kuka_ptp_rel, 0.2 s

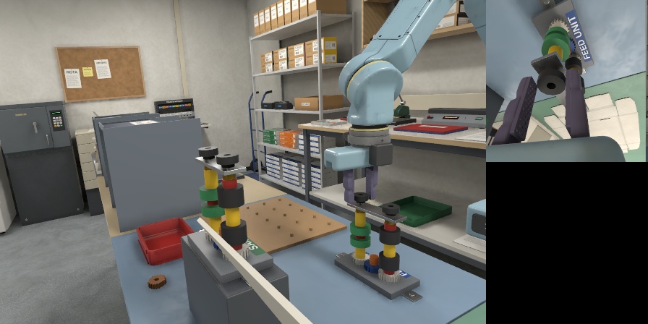R joints 20 30 14 106 -24 52 -93, 541 -82 146, 1 0 -100, -98 20 -1, 33. Torso joints 534. Camera 981 324 344, -42 -88 -22, -89 45 -8

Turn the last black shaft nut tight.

PTP_REL {A1 3.59, A2 0.49, A3 4.31, A4 -0.09, A5 -3.17, A6 0.55, A7 -15.65}
